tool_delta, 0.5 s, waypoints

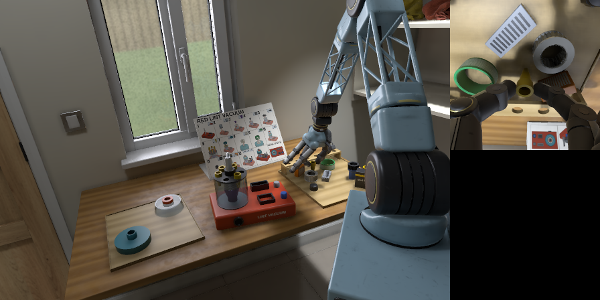R 328 632 1234, -8 97 24, -95 0 -32, 23, tips 0 -24 175, 30 123 158, 0 21 177, -30 122 160. Base. Camera 699, -4 40 92, 99 10 0

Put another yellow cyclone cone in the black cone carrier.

R489506450500500500485t500508498i500484511m500489496r500484511 B500500501
